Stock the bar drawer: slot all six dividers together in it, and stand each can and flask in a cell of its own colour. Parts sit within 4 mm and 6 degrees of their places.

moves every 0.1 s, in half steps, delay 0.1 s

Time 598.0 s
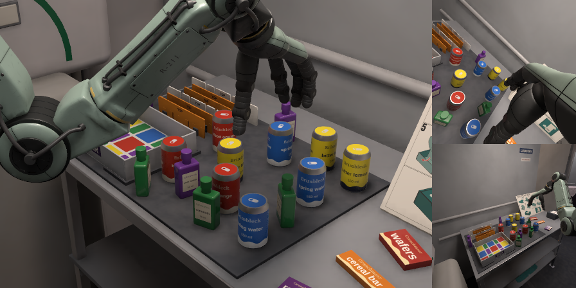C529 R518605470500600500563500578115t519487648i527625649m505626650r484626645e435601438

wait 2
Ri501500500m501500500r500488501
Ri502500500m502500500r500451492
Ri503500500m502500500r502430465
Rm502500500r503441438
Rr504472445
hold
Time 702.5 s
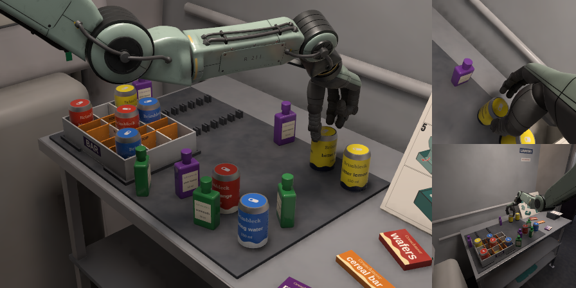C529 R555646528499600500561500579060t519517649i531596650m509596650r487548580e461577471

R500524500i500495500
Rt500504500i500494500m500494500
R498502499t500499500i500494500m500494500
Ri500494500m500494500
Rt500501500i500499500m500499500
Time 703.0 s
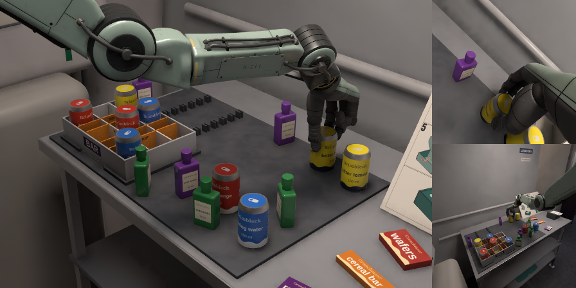C529 R555649528500600500561500579049t519519649i531587650m509587650r487548580e461577471

Rt501509499i500498499m499499499r500500499
Rt501516498i500496499m499497498r500500496
Rt501518497i499493499m499494498
Rt501515497r500500496
R499496502t501516497i499490498m500492498r500500497
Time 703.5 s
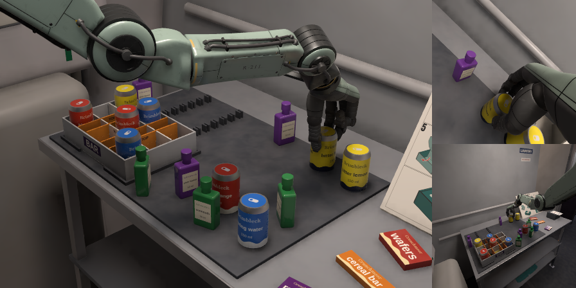C529 R555649528500600500561500579046t519523649i531588650m508587650r487548575e461577471

R497476500r500500497
R492456501500498500500r500501497
R472448504500494500500m500492498r500501497
R446452505500488500500
R422464506500484500500r500501497
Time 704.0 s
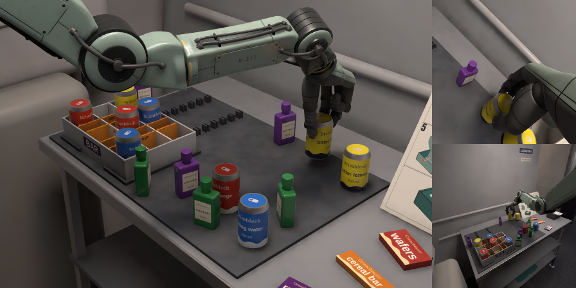C529 R548639529500600500558500582045t519523648i531587650m508587650r487549571e455584469

R407476507500480500500
R400484507499478502500
R398484508500478503500r500501498
R398484508500478503500
R398482508500478503500
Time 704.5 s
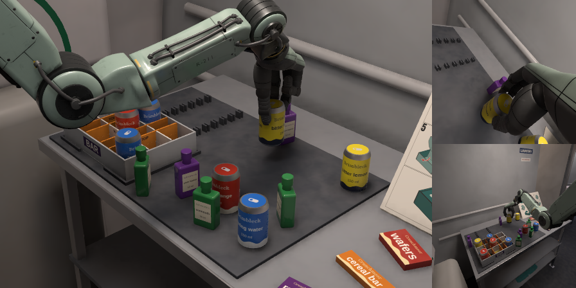C529 R521634531501600500541499591045t519523648i531587650m508587650r487551567e437597466

R398482508499478502500
R400484507499478502500
R400484510499476504500
R400482510499476504500
R398482508500478503500
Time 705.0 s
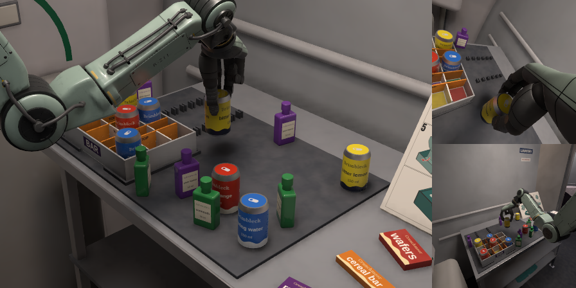C529 R494629533501600500520500598045t519523648i531587650m508587650r487551567e423604463

R398482508500478503500
R401482508499478502500
R406484509499480502500
R422488506500482503500
R446492505500486503500
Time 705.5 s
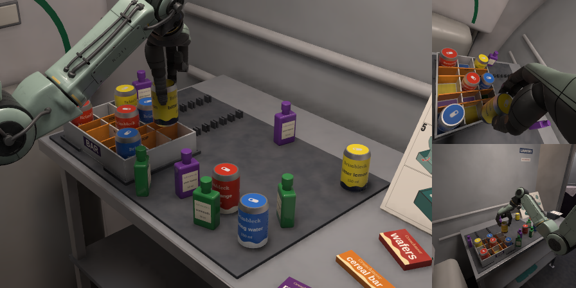C529 R468624535501600500502500600045t519523648i531587650m508587650r487551567e411608460

R473496502
R492498501
hold
hold
hold
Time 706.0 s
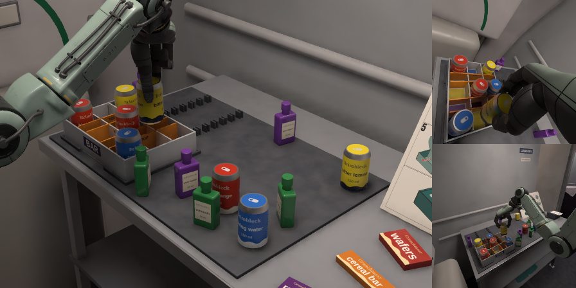C529 R465624535500600500499500600045t519523648i531587650m508587650r487551567e410608459

hold
R500500500
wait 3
R498512499
R498526499
R500542500
R500550500
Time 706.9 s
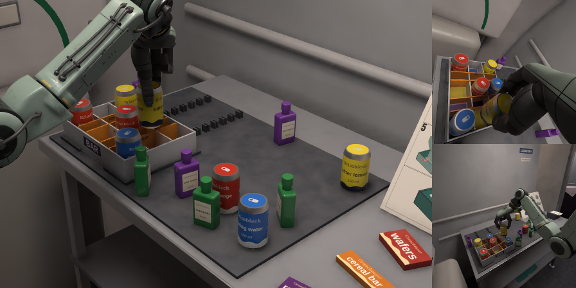C529 R464627535500600500499500600045t519523648i531587650m508587650r487551567e409608458

R498548499
R498542499
R500540500
R500544500
R500542500
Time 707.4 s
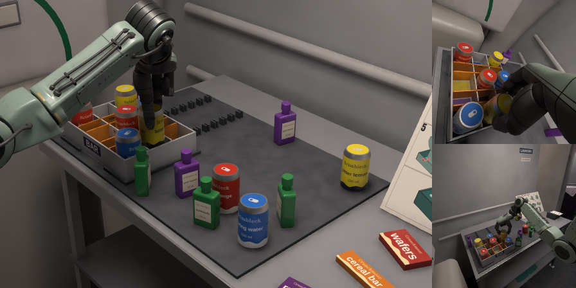C529 R464641535500600500499500600045t519523648i531587650m508587650r487551567e404609455

R500534500t500512499i499493499m500494499
R500522500t500504500i500498500m500498500
R500512500t500500499i500501500m500501500
Rt500500499
R498502499t500500499i500501500m500501500
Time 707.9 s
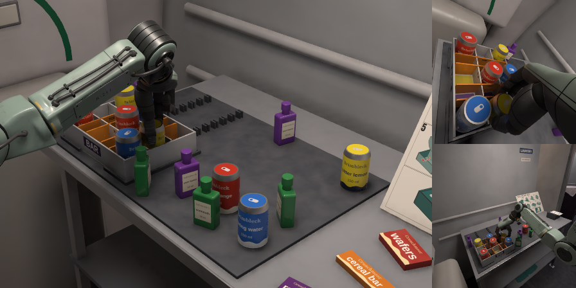C529 R465648535500600500499500600048t519521648i531588650m508588650r487551567e403610454

Rt500499500i500501500m500501500
Rt500497501i500503500m500503500
Rt501494501i500507500m500508500r500499504
Rt501496501m500507500r500497507
R500500500t500499500r500497508
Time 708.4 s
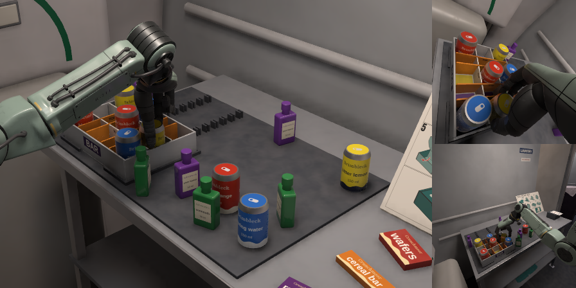C529 R464648535500600500499500600060t519516649i531595650m508595650r487550571e403610454

R500496500r500499507
R500472500r500500505
R501444498r500500504
R507430490500506500500r500500502
R514430481499512502500
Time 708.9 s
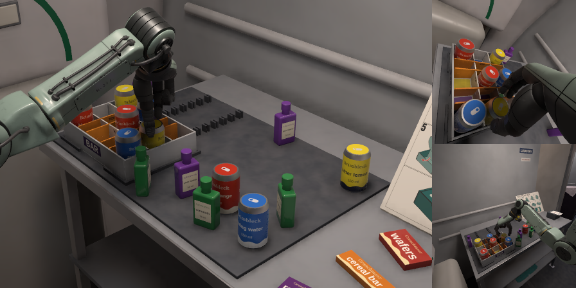C529 R465638534500600500500500600061t519516649i531596650m508596650r487548579e405609455

R529452462499524502500
R542478441500536500500
R551498426500544500500
R557504418500550500500
R560508415498554499500
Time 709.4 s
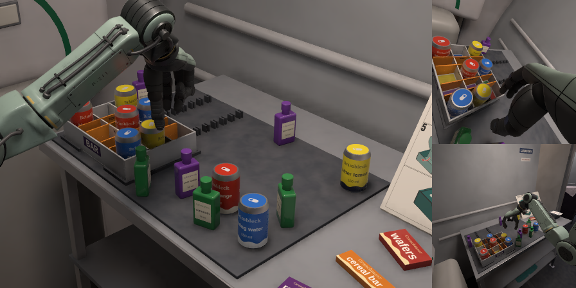C529 R477632518499600501535499594061t519516649i531596650m508596650r487548579e402610450

R561510416498554499500
R561510416498552499500
R562508414497552500500
R561508413497554500500
R561508413497554498500
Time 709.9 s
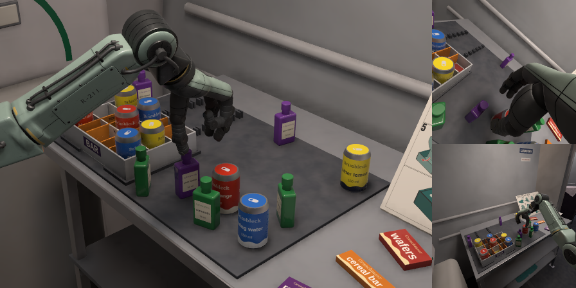C529 R494634494499600501576500565061t519516649i531596650m508596650r487548579e399611447

R560508415497552498500
R561508416498552499500
R560508417498552499500
R556508422497550498500
R544506438497538498500
